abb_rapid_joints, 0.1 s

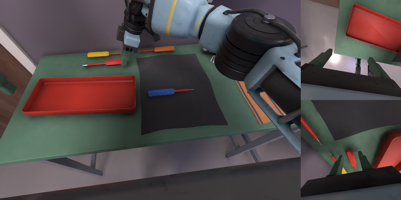R joints 123 -1 -91 41 -72 75 -51, 660 43 30, -1 38 -92, -100 -1 0, 45. L joints 14 129 32 120 125 -79 43, 415 311 174, 0 0 -100, 0 -100 0, 110. Torso joints 312. Base. Head -7 56. Camera 214 -8 380, 55 -7 -83, -12 -99 0
T_ROB_R: MoveAbsJ [123.2,-0.6,-90.9,41.1,-71.8,75.0,-51.2], vmax, fine, tool0;
T_ROB_R: g_MoveTo 44.6;
T_ROB_L: MoveAbsJ [14.1,128.7,31.8,119.6,125.4,-78.7,43.3], vmax, fine, tool0;
T_ROB_L: g_MoveTo 110.0;
Set_torso [311.9];
Set_base [0.0,0.0,0.0];
Set_head [-6.9,56.1];

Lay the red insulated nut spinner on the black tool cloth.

T_ROB_R: MoveAbsJ [122.3,-1.5,-91.1,39.8,-72.1,74.3,-51.8], vmax, fine, tool0;
Set_base [-0.2,-0.1,0.0];
